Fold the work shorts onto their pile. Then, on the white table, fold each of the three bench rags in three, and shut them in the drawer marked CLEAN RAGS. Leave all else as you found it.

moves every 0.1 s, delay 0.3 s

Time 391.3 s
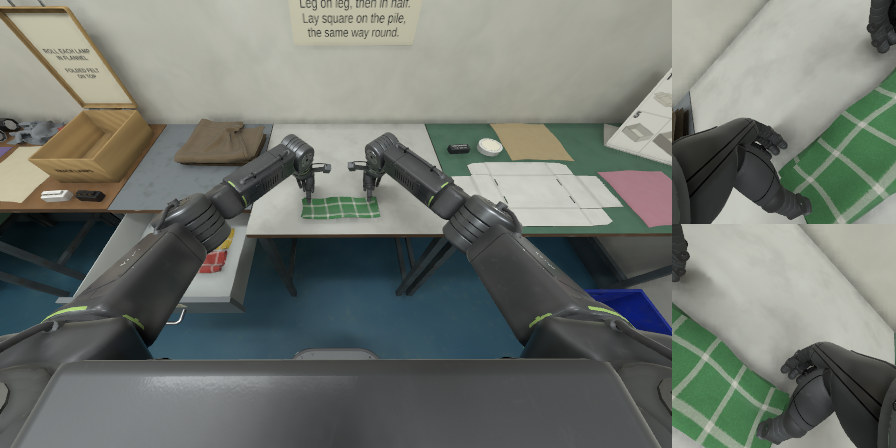C556 R526640375500594466501534594062t512502604i518576606m503577605r490576602l477578591e564582302 L478640374500594466499466406062t513498605i518424606m503423605r490423602l477422591e436581304 E500556

R497505492502500500500 L506505494
R498503490 L505504491502500500500
R498502487502500500500 L504502488
R499502485 L503502486502500500500
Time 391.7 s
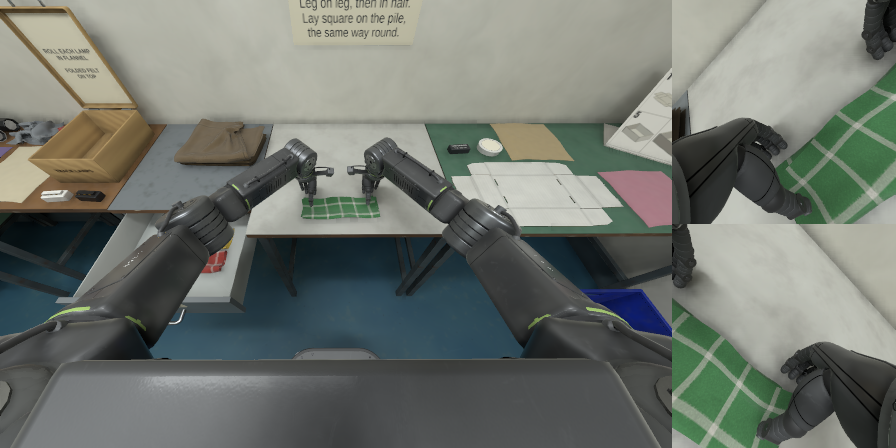C556 R525643374499595467500533595062t512502604i518576606m503577605r490576602l477578591e564584301 L480643373500595467500467405062t513498605i518424606m503423605r490423602l477422591e436583303 E500556

R499501484 L501501485
R499500484501500500500 L500500485
R500500483502500500500e514504494 L500500484501500499500
R500499483e515501495 L500500483
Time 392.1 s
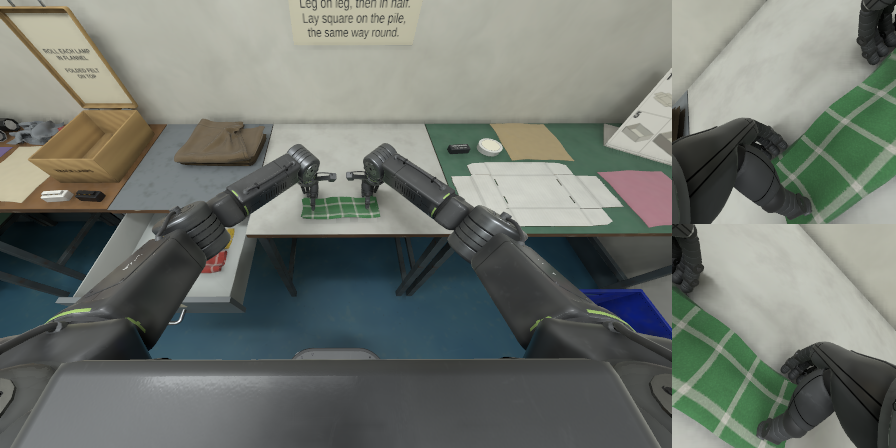C556 R524644370499595469500531595062t512502604i518576606m503577605r490576602l477578591e568587299 L481644369500595469500469405062t513498605i518424606m503423605r490423602l477422591e433585301 E500556

R500500482e516499496 L500500483502500500500e486503495
R500500481501500500500e515499496 L500500482e486500496
R500500481e514498496 L500500482e486498497
R500500480501500500500e514497496 L500499481501500500500e486497497
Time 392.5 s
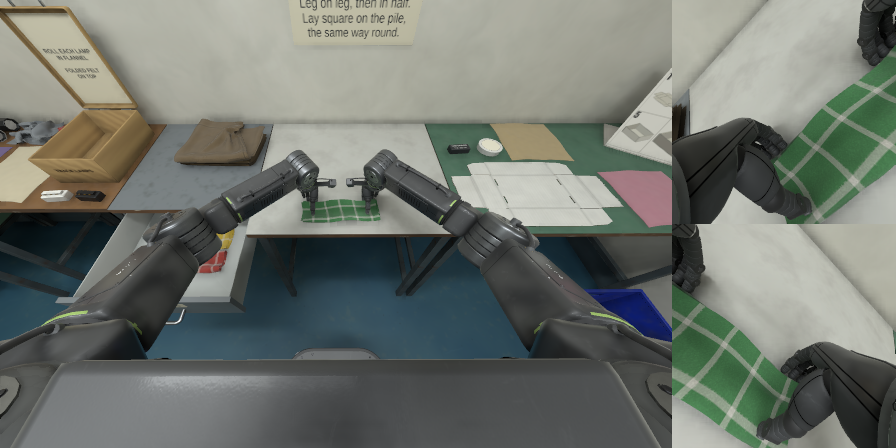C556 R524644365499596471500529596062t512502604i518576606m503577605r490576602l477578591e573588297 L481644364500596471500471404062t513498605i518424606m503423605r490423602l477422591e429587299 E500556

R500499480e515495497 L500499481e486497497
R500500479501500500500e515492498 L500500480501500500500e486497497
R500500479501500500500e515491498 L500500480e486494498
R500500478e514493497 L500499479501500500500e486491499
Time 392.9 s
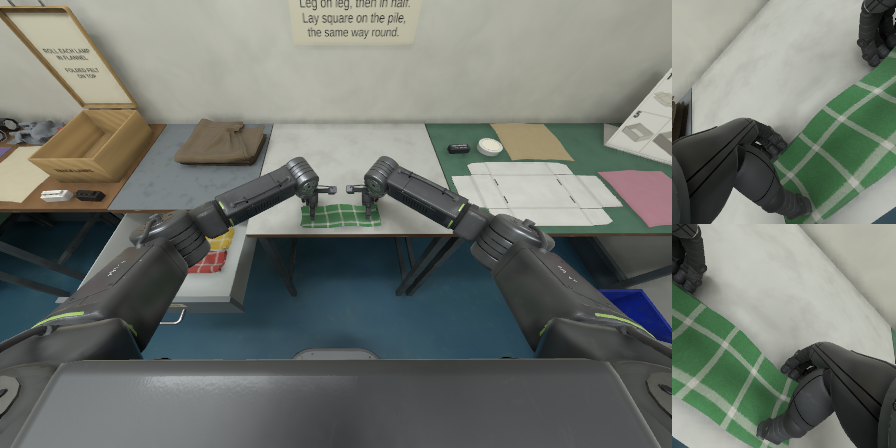C556 R524644359500596472501528596062t512502604i518576606m503577605r490576602l477578591e578587296 L481644359500596472500472404062t513498605i518424606m503423605r490423602l477422591e424586298 E500556

R500500477501500500500e513497495 L500499478e486489500
R500499477e512497495 L500499478501500500500e487488501
R500499483e509497497 L500500484e491491501
Re504497499
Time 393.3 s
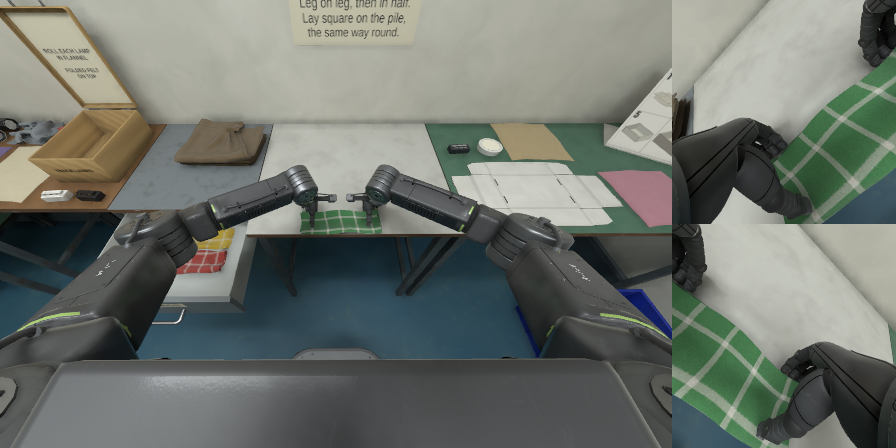C556 R524644353500596474501526596062t512502604i518576606m503577605r490576602l477578591e583585294 L481644353500596474500474404062t513498605i518424606m503423605r490423602l477422591e419584298 E500556

hold
L500499498
hold
hold
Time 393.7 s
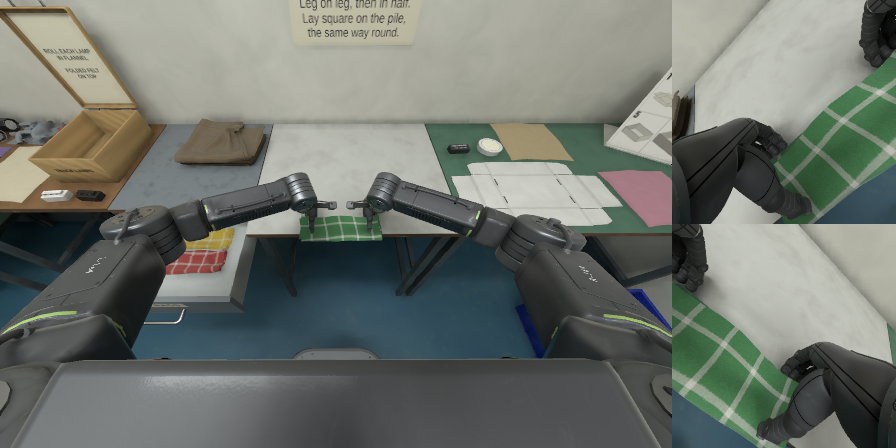C556 R524644349500597474501526597062t512502604i518576606m503577605r490576602l477578591e586584294 L481644349500597474500474403062t513498605i518424606m503423605r490423602l477422591e417582298 E500556

hold
R500494500503500500500t500503500i500498500m500497500r500498500l500498501 L500494501502500500500t500498500i500502500m500503500r500503500l500506501
R501489501505500500500t500509500i500492500m500492500r500492500l500492501 L500489502505500500500t500493500i500508500m500509500r500508500l500508501
R502485501509500500500t500502500i500500499m500499500r500495500l500495501 L500485502509500500500t500495500i500502500m500505500r500505500l500504501
R503484499513500500500t500507500i500498500m500499500r500495500l500496500 L499484499513501500500t500495500i500502500m500501500r500504500l500502500
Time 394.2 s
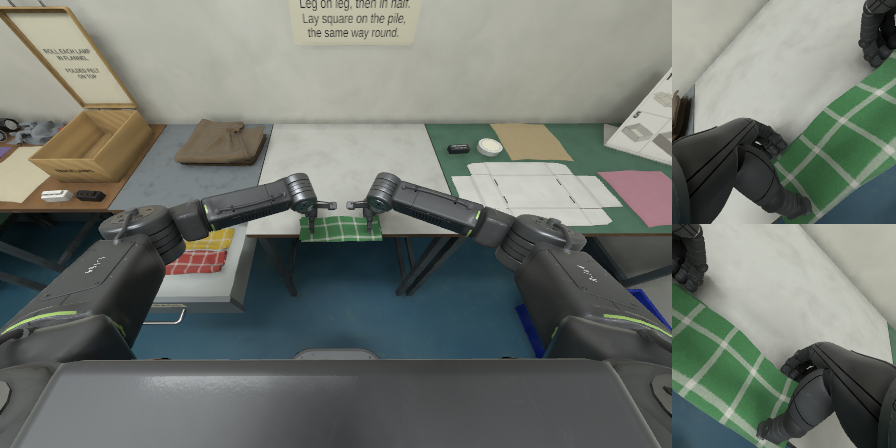C556 R524644349500597474501526597061t512503604i518576606m503576605r490576602l477578591e586584294 L481644349500597474500474403061t513498605i518424606m503424605r490424602l477424591e417581298 E500556

R504486492517499500500t500501500i500498500m500498500 L498487493517501500500t500500499i500501500m500502500r500502500l500503500
R504490485520499500500t500504500i500494500m500495500r500495500l500496500 L498490485520501500500t500497500i500504500m500505500r500505500l500504500
R503493479522499500500t500504500m500495500 L497493479522501500500t500496500i500504500
R503496475523499500500i500495500m500495500 L497495474523502499500t500495500i500505500
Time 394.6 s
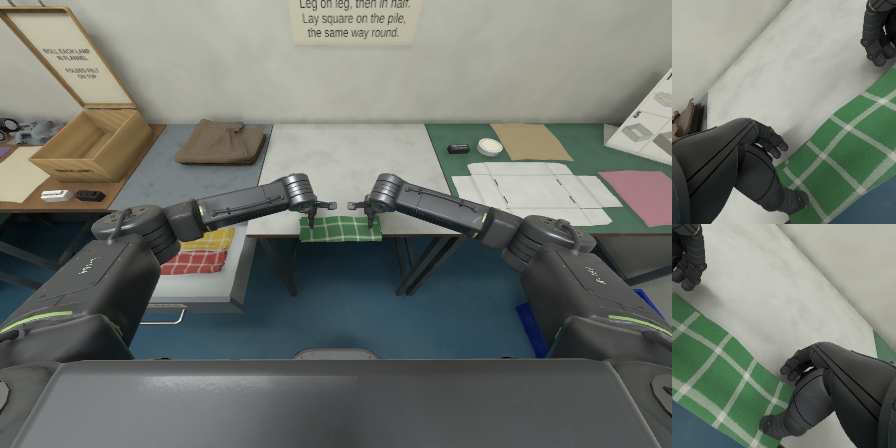C556 R525640349500599487500513599050t512509605i518572605m503573605r490569602l477571592e589583291 L481640350500599486499486401051t513492605i518428606m503429605r490430602l477430592e414581297 E500556

R503498473523499501500t500505500i500497500m500499500 L497498473523502499500i500501500
R503501472523498501500t500501500m500498500e516512476 L496501472523502499500t500491499i500504500m500502500e485514480
R503504471523498501500t500504500i500498500m500498500e514513476 L496504472523502499500t500498500i500502500m500501500e488515480
R502506471523498501500t500499500i500500501m500498500 L497506471522502499500t500501500
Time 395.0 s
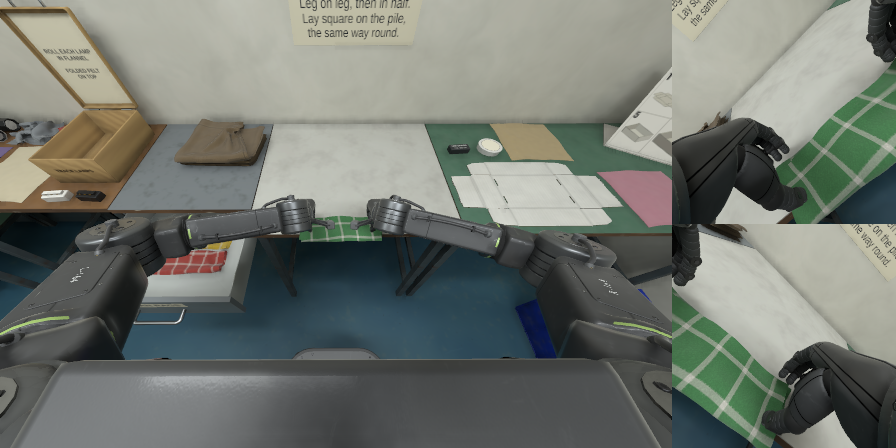C556 R526638344500599511499489599040t512513605i518566605m503567605r490566602l477568592e596586285 L480638344500599511498511401042t513488604i518433606m503434605r490434602l477432592e408584291 E500556

R503508473522498501500i500501500 L497508473522502499500e492522474
R503509476522498501500i500501500 L498509476523502499500e495527470
R503511482523498501500e502520473 L498511481523501499500e498530467
R502514487523499501500e498524471 L497514486523501499500e501530467
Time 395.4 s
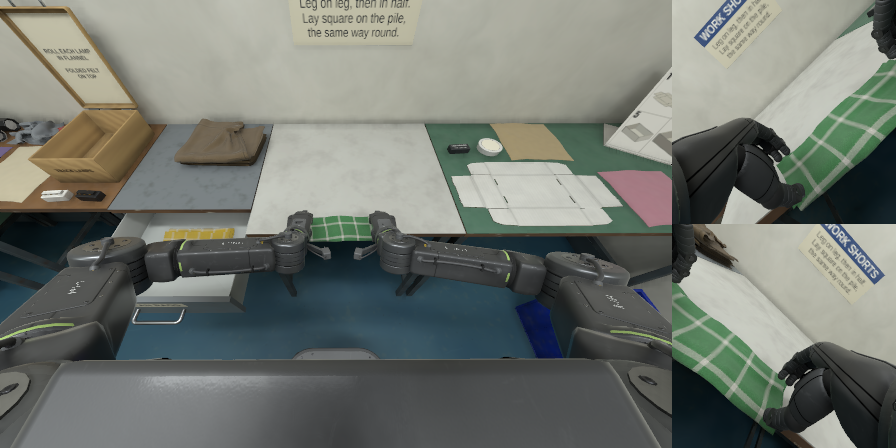C556 R527639336499593536497464593038t512514605i518565606m503565605r490566602l477568592e600590277 L478639336502594535496535406039t513486604i518435606m503435605r490434602l477432592e404589285 E500556

R502517490523499501500e494527469 L497517490523500499500e504530467
R502518492523500501500e490528470 L497519492523500499500e507528468
R502518493523500501500e488527471 L497519493523500499500e510527470
R502516495523500501500e486525474 L498517495523501499500e512524473
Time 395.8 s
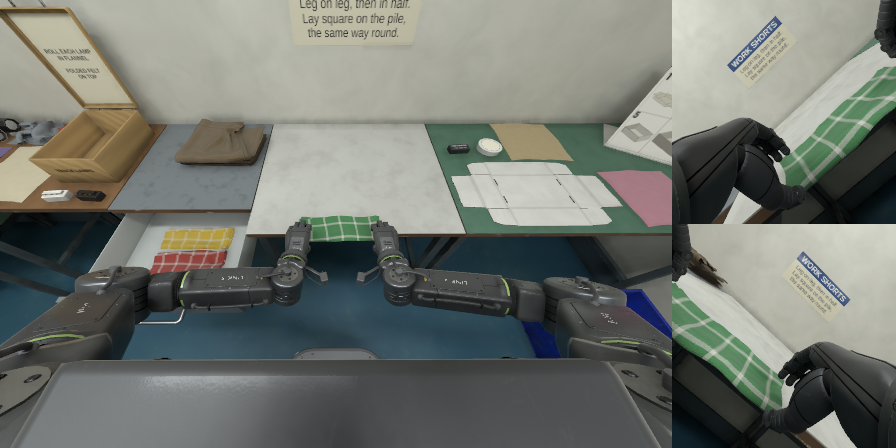C556 R528643332497582558497442582039t512513605i518566605m503565605r490566602l477568592e600597268 L478642332503582557496557418039t513487604i518435606m503435605r490434602l477432592e403599274 E500556

R501512499519499501500e485520481 L499512499520501499500e513519480
R501508505516499501500e486515488 L499508505516500500500e512515486
R500505514512500500500e486512495 L499505515512500500500e513512492
R501504522510500500500e485510502 L499504522510500500500e514510496
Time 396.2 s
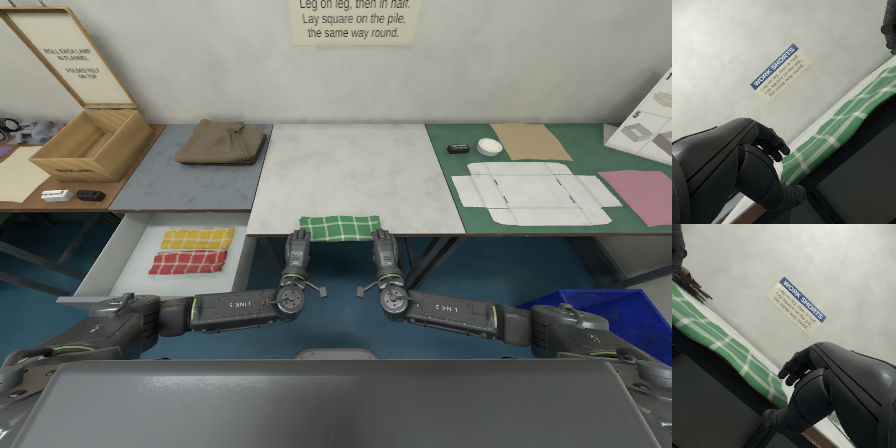C556 R529647332496565576498424565039t512513605i518566605m503565605r490566602l477568592e596605260 L477647332505565575497576435039t513487604i518435606m503435605r490434602l477432592e407606266 E500556

R500502524508500500500 L500502524508500499500e513508499
R500501521506500500500 L499501520506500499500e511506500
R500499514 L500500513e507504500
R500499506 L500499506502500500500
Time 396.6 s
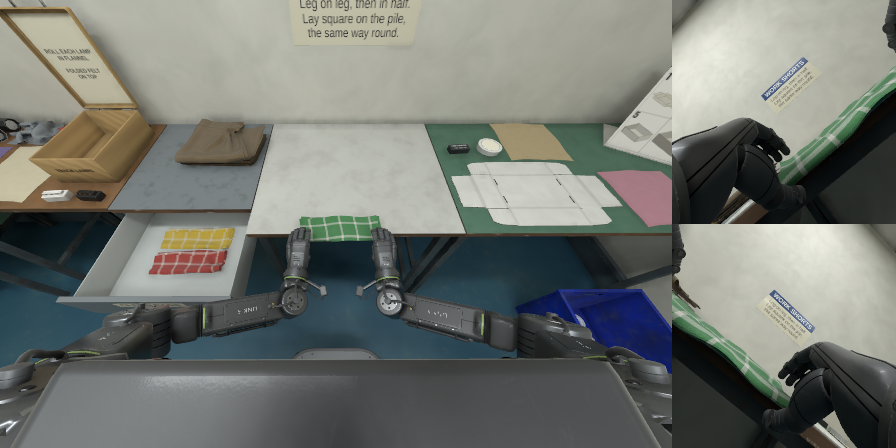C556 R529649338496556583497417556039t512513605i518566605m503565605r490566602l477568592e591609259 L477649338505556583497583444039t513487604i518435606m503435605r490434602l477432592e411610264 E500556

L500499502
L500499500
hold
hold
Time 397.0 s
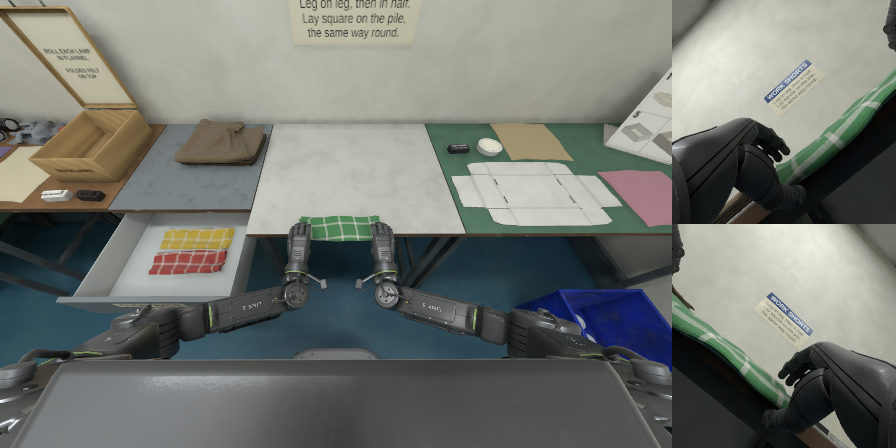C556 R529649341496553585497415553039t512513605i518566605m503565605r490566602l477568592e590609261 L477649341505553585497585447039t513487604i518435606m503435605r490434602l477432592e413611264 E500556

Rt500505500i500495500m500495500r500495500l500496500 Lt500495500i500506500m500505500r500505500l500505500
R500498499 L500498499e500502495
Rt500505500i500495500m500495500r500495500l500496500 Li500506500m500505500r500505500l500505500e500503493
R501497499t500504500i500495500m500495500r500494500l500496500 L500497498t500496500i500506500m500505500r500505500l500505500
R501497498t500504500i500495500m500495500r500494500l500496500 Li500506500m500505500r500505500l500505500
R500497498t500504500i500494500m500495500r500494500l500495500 L499497498t500496500i500506500m500505500r500505500l500505500
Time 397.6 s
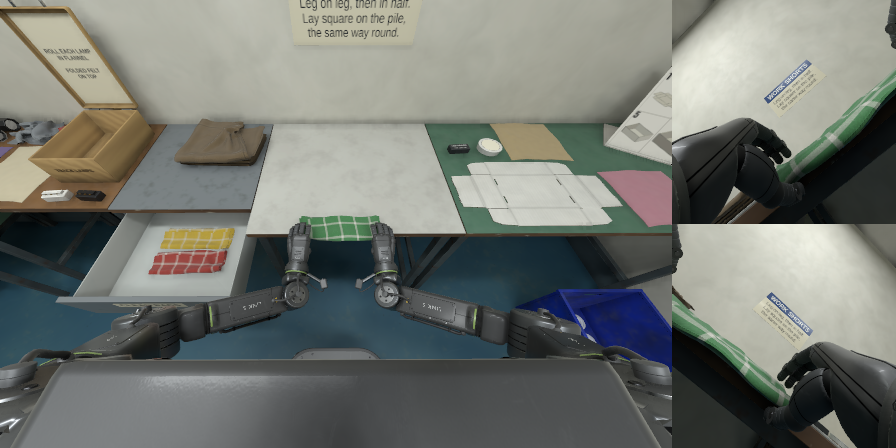C556 R529648341496553585498415553030t512518605i518561605m503560605r490561602l477564592e590609261 L477648341505553585497585447030t513483604i518441606m503440605r490439602l477437592e413611263 E500556

Rt500505500i500494500m500495500r500494500l500495500 Lt500496500i500506500m500505500r500505500l500505500
R500497498t500505500i500494500m500495500r500494500l500495500 L500498498t500496500i500506500m500505500r500505500l500505500
Rt500505500i500494500m500494500r500494500l500495500 L500498498t500496500i500507499m500505500r500505500l500505500
R500497498t500505500i500494500m500494500r500494500l500495500 L500498498t500496500i500507499m500505500r500505500l500505500
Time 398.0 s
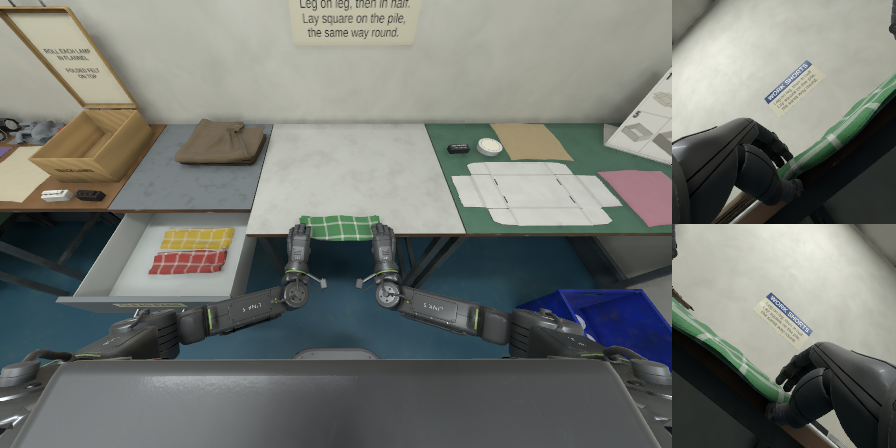C556 R529648341496553585498415553020t513522605i517554606m503554605r490554603l477558592e590609260 L477648341505553585497585447020t513479604i518448606m503446605r490445602l477443592e412612262 E500556

Rt500505500i500494500m500494500r500494500l500495500 L500497498t500496500i500506500m500505500r500505500l500505500
R500498498t500505500i500494500m500494500r500494499l500495500 Lt500495500i500504500m500505500r500505500l500505500
R500498498t500505500i500494500m500494500r500494499l500495500 L500497498t499495500i500506499m500505500r500506500l500505500
R500497498t500505500i500493499m500494500r500494500l500495500 Lt499495500i500506498m500505500r500506500l500505500
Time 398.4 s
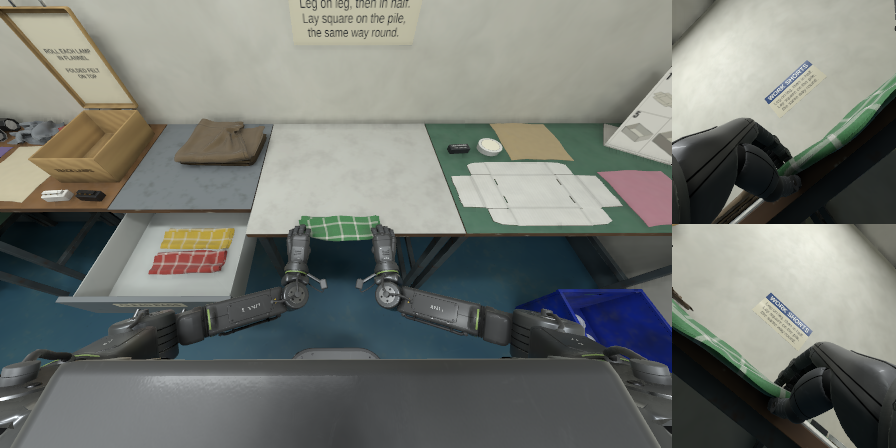C556 R529647341496553585498415553007t513528605i518547606m503547606r490546603l477552592e591609260 L477647341505553585497585447008t513474604i518455606m503452605r490451602l477449592e412612262 E500556

R500498498t500507499i500493498m500493499l500494500 L500498497t500494500m500506500r500506500l500505500
R500498497t500505499i500496499m500497499l500493500 Lt500495499m500506499r500506500l500505500
Rt501512496i499493497m501495497l500494500 Lt500492498i499503499m500502499l500505500
Rt501518494i498489496m501494496 L499499499t501486496i499506498m501504498r500503499
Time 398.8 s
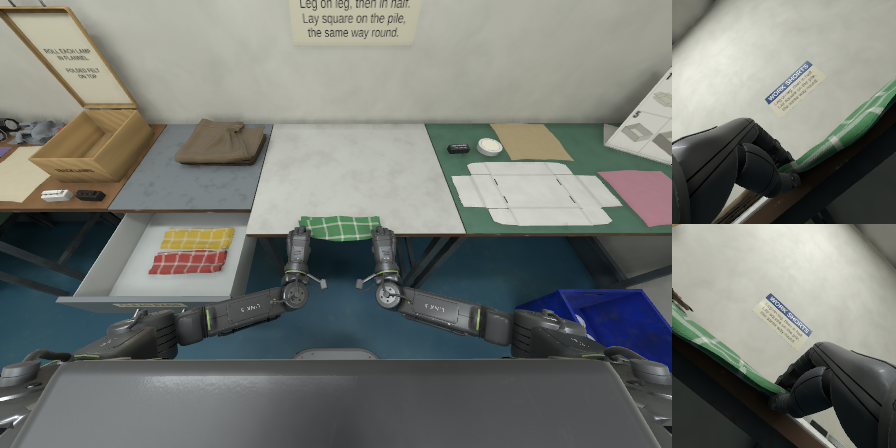C556 R529646340496553585497415553002t513529606i518543606m503543607r489540603l477546592e591608260 L477647340505553585497585447004t512473606i518458605m503456606r490458603l477455592e412612262 E500556

R500499499t502521492i498488495m501493496 Lt502480493i498509496m501505497
Lt502479493i498510496
Ri500488495
hold
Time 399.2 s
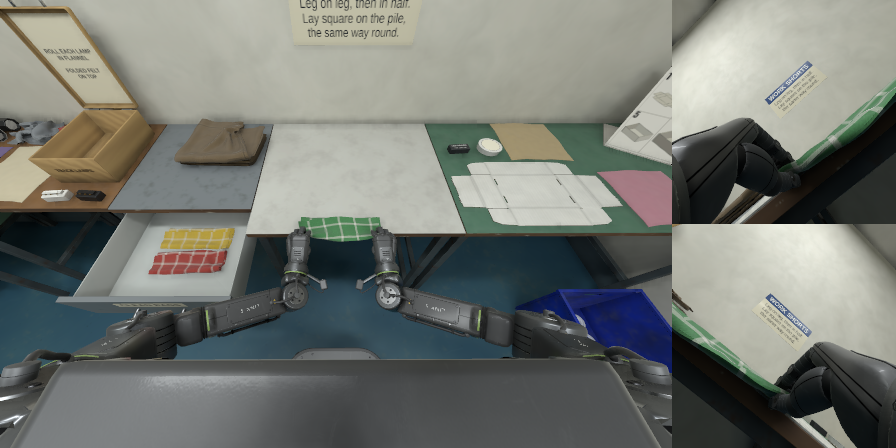C556 R529646340496553585497415553001t512529605i517543606m503543607r490539603l476540592e591608260 L477646340505553585497585447002t513473605i518458605m503458606r489461603l477460592e412611261 E500556

hold
hold
R501495500498500500500 L500495499497500500500
R501489501496500500500 L500489500495500501500
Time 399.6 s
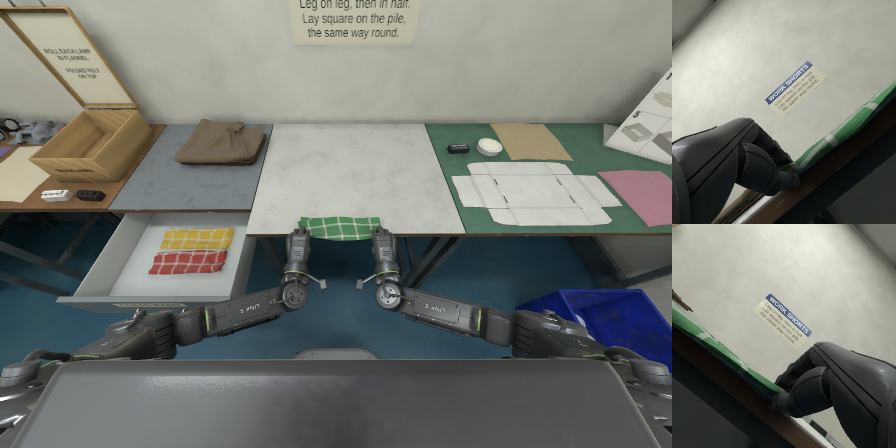C556 R529646340496553585497415553001t513530605i519543606m503543607r490539603l477540592e591608260 L477646340505553585497585447002t512472605i516458605m503458606r489461603l477460592e412611261 E500556

R501481501492500500500 L500481501491500501500
R501476501488499500500 L500476501488500501500
R501473501485499500500 L500473501485500501500
R500472501483499499500 L500472501483500501500
R500473501482500499500 L500473501482500501500
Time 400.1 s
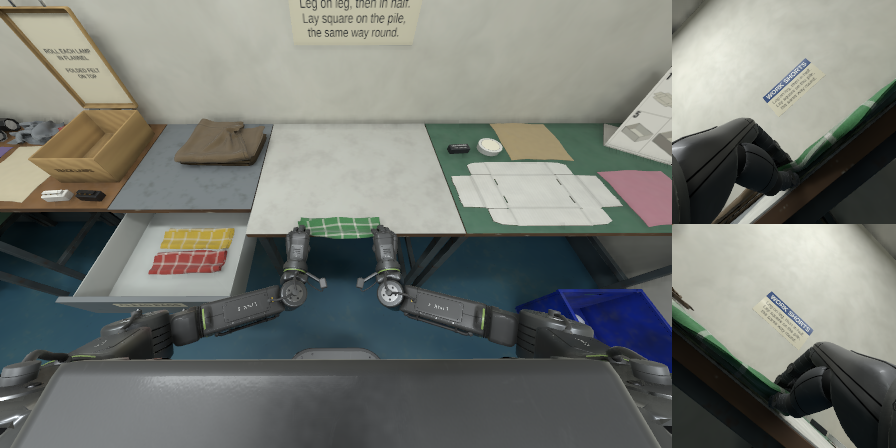C556 R529643340496558582498418558001t513530605i519543606m503543607r490539603l477540592e595606260 L477643340504558581497581442002t512472605i516458605m503458606r489461602l477460592e409610261 E500556

R500474500482500499500e512482513 L500474501482500501500
R500476500482500499500 L500476499481501501500
R500478498481499499500 L500477499481500501500
R500479497481499499500 L500479497481501501500
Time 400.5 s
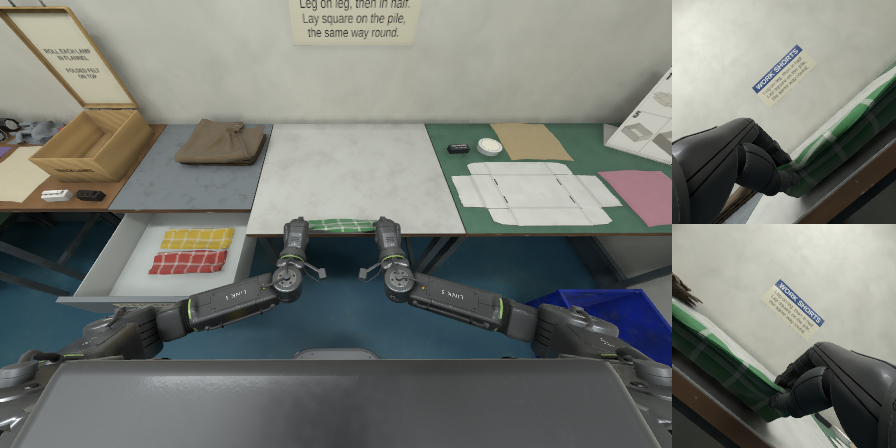C556 R530635341496572569497431572001t513530605i519543606m503543607r490539603l477540592e599601262 L477635341503572569496569428002t512472605i516458605m503458606r489461602l477460592e405606264 E500556

R500481495482499499500 L500481496482500501500
R500484495484500499500 L500485495484500501500
R499489495488500499500 L500489495488500501500
R499493496492500499500 L500492496
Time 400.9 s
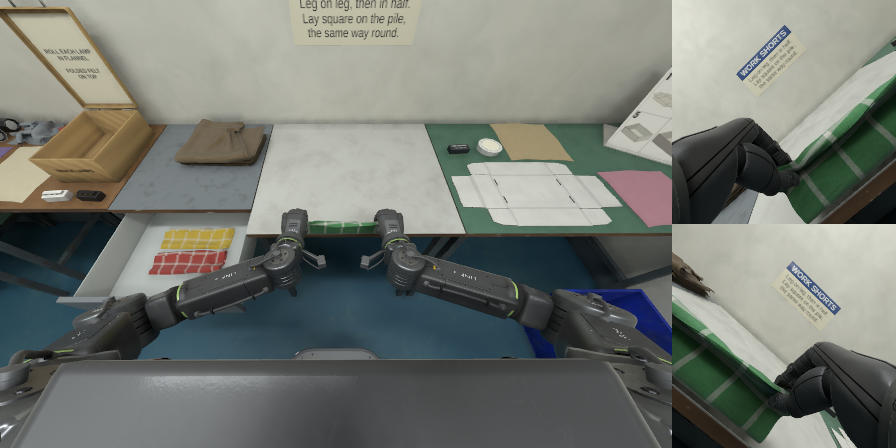C556 R530629340497585553496447584001t513530605i519543606m503543607r490539603l477540592e602596267 L477629340503585552495553415001t512472605i516458605m503458606r489462602l477460592e404603268 E500556

L500496497496500500500
R500498498
hold
hold
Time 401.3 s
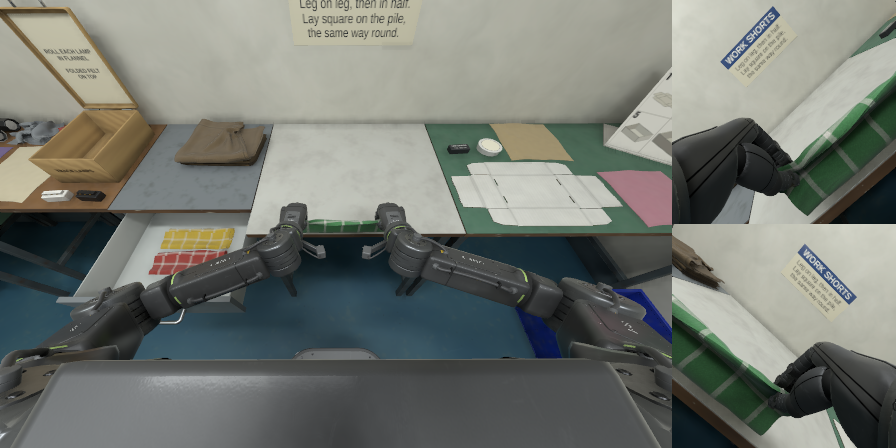C556 R530626338497591542496458591001t513529605i519542606m503543606r490539603l477540592e602594269 L477626338502591541495541409001t512472605i516458605m503458606r489462602l477460592e404602271 E500556

hold
hold
hold
hold
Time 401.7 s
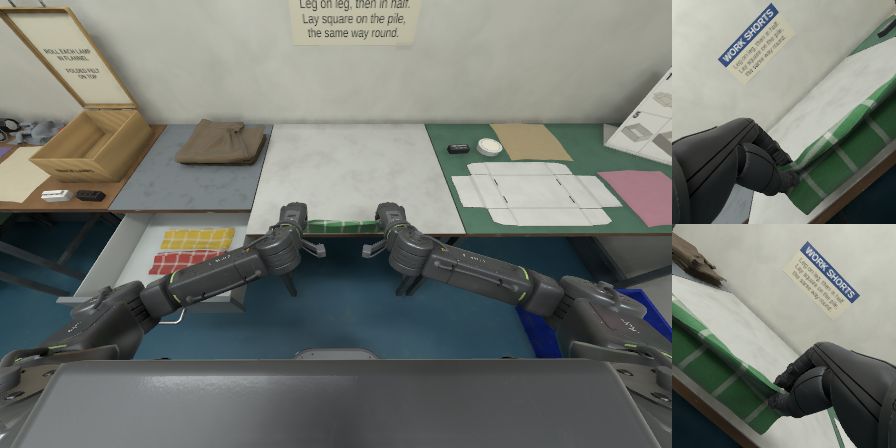C556 R530626338498591541496459591001t513529605i519542606m503543606r490539603l477540592e602594269 L477626338502592540495540409001t512472605i516458605m503458606r489462602l477460592e404602271 E500556

hold
hold
hold
B500504500
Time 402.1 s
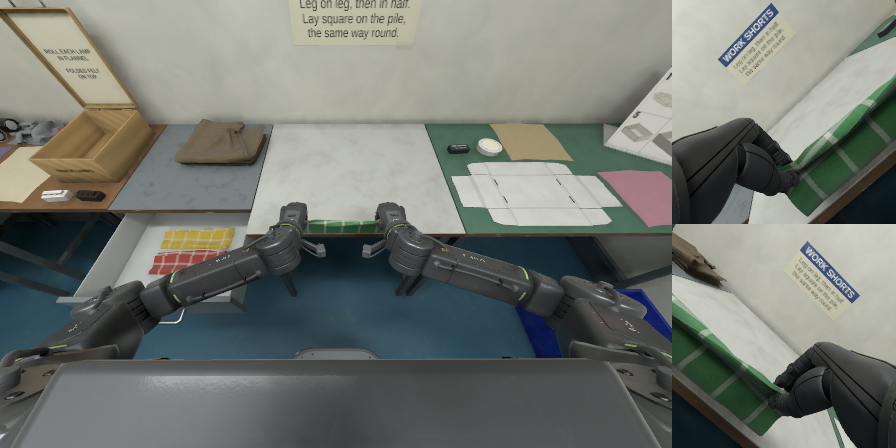C556 R530626338498591541496459591001t513529606i519542606m503543606r490539603l477540592e602594269 L477626338502592540495540409001t512472605i516458605m503458606r489462602l477460592e404602271 E500556

B499511500
B498520500
B498527500
B498535500
B497542500
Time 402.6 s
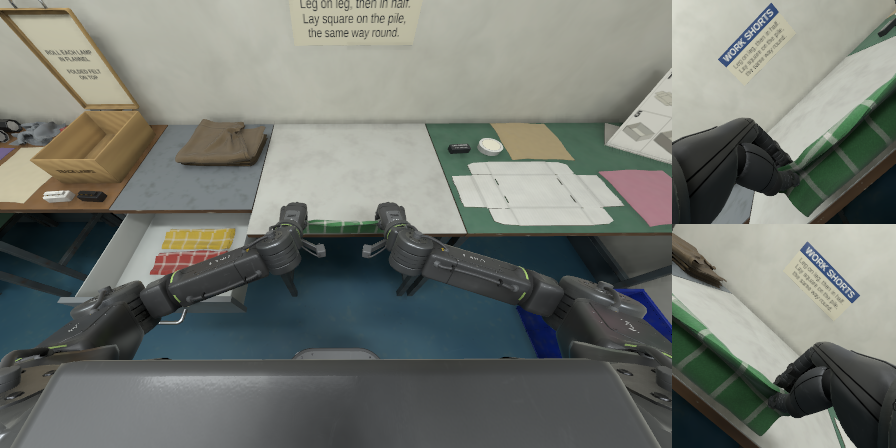C556 R529626338497591541496459591001t513529605i519542606m503543606r490539603l477540592e599594269 L476626338502592540495540409001t512472605i516458605m503458606r489462602l477460592e401602270 E500556

B496548500
B496553501
B496558501
B495563500
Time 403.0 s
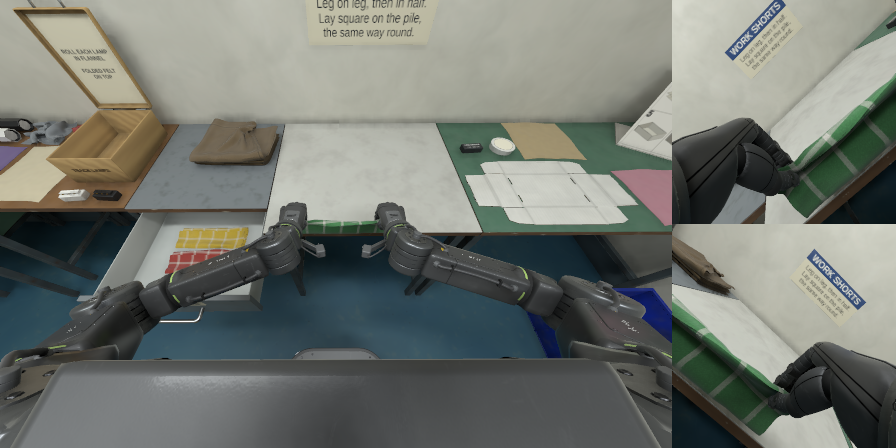C556 R529626338497591541496459591001t513529605i519542606m503543606r490539603l477540592e599594269 L476626338502592540495540409001t512472605i516458605m503458606r489462602l477460592e400601270 E500556

B495567500
B495569500
B495571501
B495572501
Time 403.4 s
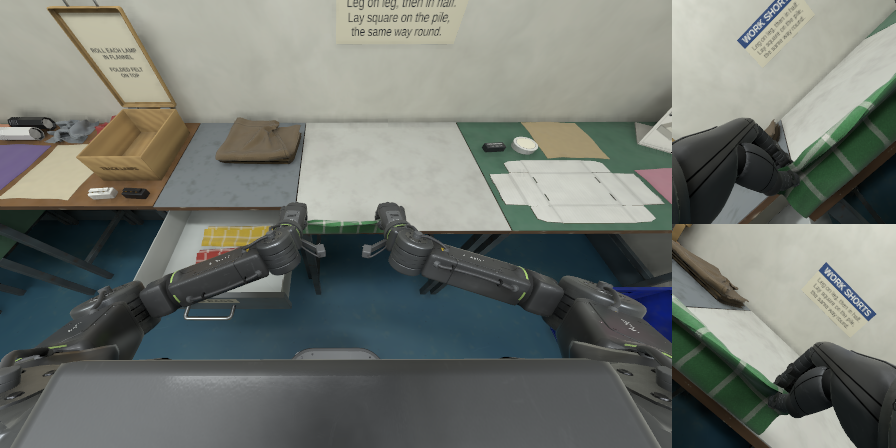C556 R529626338497591541496459591001t513529605i519542606m503543606r490539603l477540592e598594269 L477626338502592540495540409001t512472605i516458605m503458606r489462602l477460592e400602270 E500556

B495572500
B495570500
B495569500
B495566500
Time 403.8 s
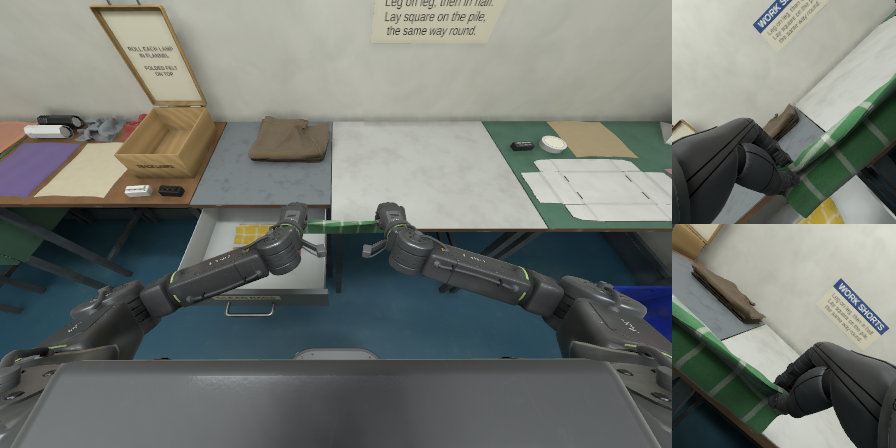C556 R530626338498591541496459591001t513529606i519542606m503543606r490539603l477540592e598594269 L477626338502592540495540409001t512472605i516458605m503458606r489462602l477460592e400602271 E500556

B495563500
B495558501
B496553501
B497547500
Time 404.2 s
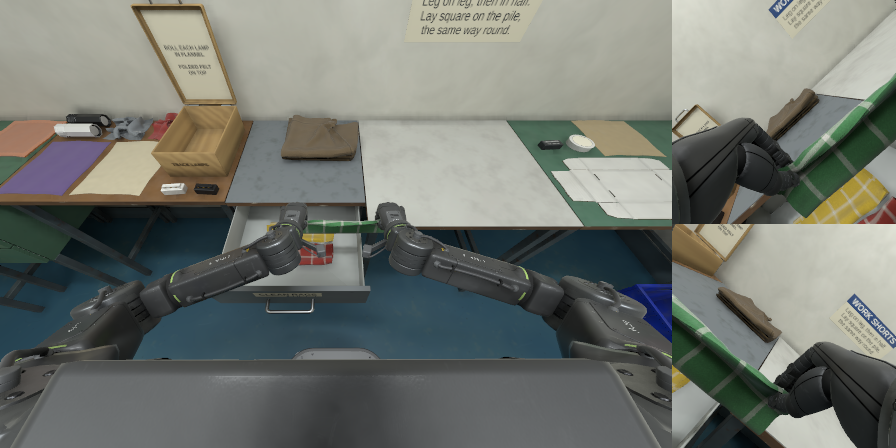C556 R530625338498591541496459591001t513529605i519542606m503543606r490539603l477540592e599594269 L477626338502592540495540409001t512472605i516458605m503458606r489462602l477460592e401602271 E500556

B497541500
B497534500
B498526500
B499518500
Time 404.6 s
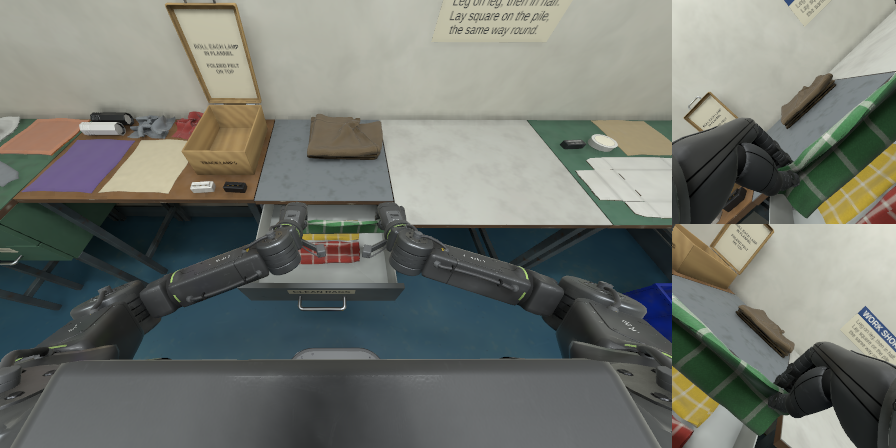C556 R530625338498591541496459591001t513529605i519542606m503543606r490539603l477540592e601594269 L477626338502592540495540409001t512472605i516458605m503458606r489462602l477460592e403602271 E500556

B499510500
hold
hold
hold
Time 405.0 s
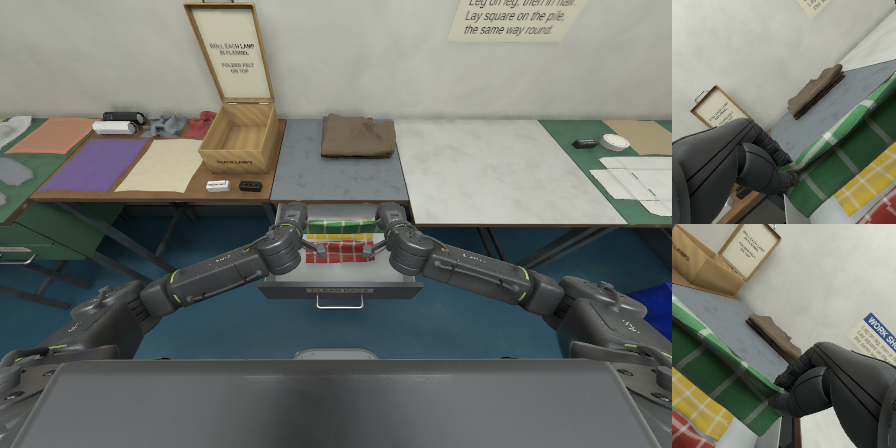C556 R530625338498591541496459591001t513529606i519542606m503543606r490539603l477540592e603594269 L477626338502591540495540409001t512472605i516458605m503458606r489462602l477460592e405602271 E500556

hold
hold
hold
hold
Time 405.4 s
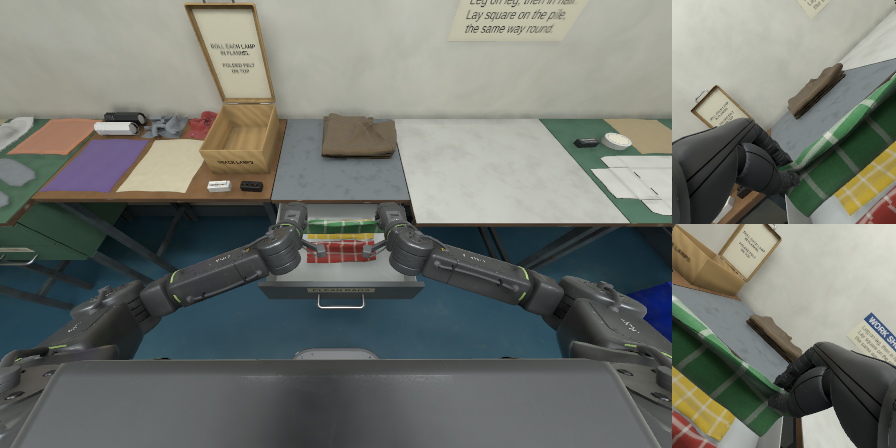C556 R529626338498591541496459591001t513529605i519542606m503543606r490539603l477540592e602594269 L477626338502592540495540409001t512472605i516458605m503458606r489462602l477460592e404602271 E500556

R500502497497500500500 L500502497497500500500
R500505495494500500500 L500505495494500500500
R500509492489500499500 L500510493490500501500
R500514490486500499500 L500514491486500501500
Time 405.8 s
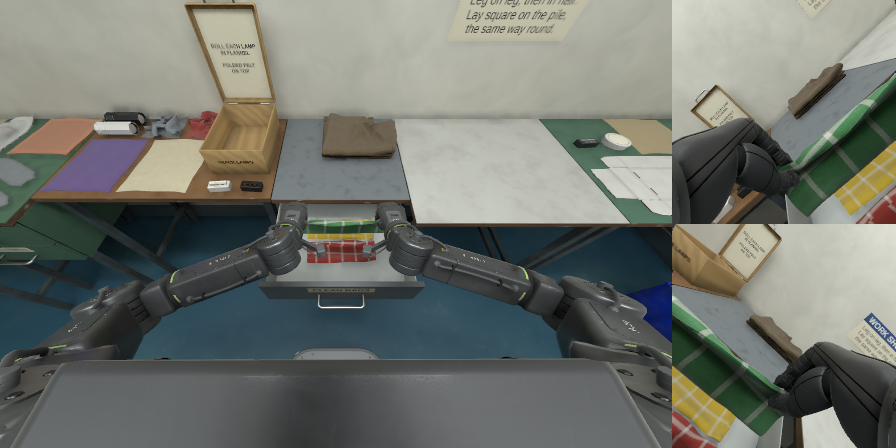C556 R530626338498591541496459591001t513529606i519542606m503543606r490539603l477540592e602594269 L477626338502592540495540409001t512472605i516458605m503458606r489462602l477460592e404602271 E500556

R500517489483500498500 L500517490484501501500
R500519489482501499500 L500519489483501501500
R500520488482501499500 L500520489482501500500e501496508
R500522488482500499500 L500522488482500500500e498487516
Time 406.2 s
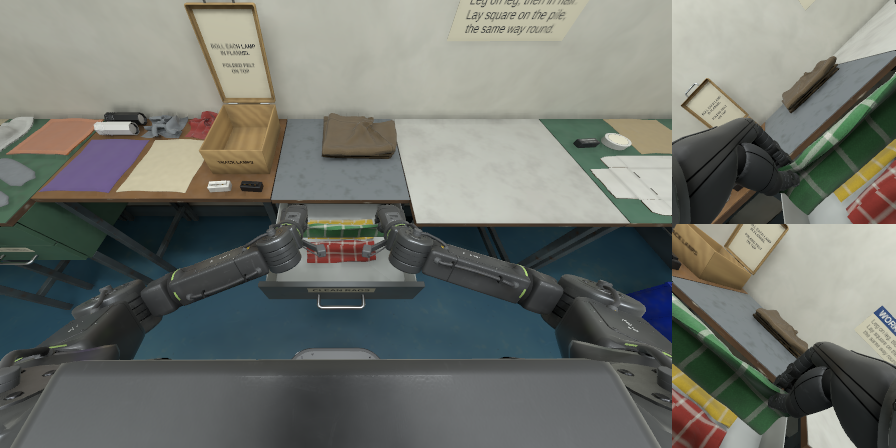C556 R530629335498595530495470595001t513529606i519542606m503543606r490539603l477540592e602594270 L477629336501596530495530405001t512472605i516458605m503458606r489462602l477460592e405602272 E500556

R499524488482500499500 L499523488482500501500e498485518
R499525488482500499500 L499525488482500501500e500487516
R499526488481500499500 L499526488481500501500e503493511
R500527488481500499500 L500528488481500501500e504495511
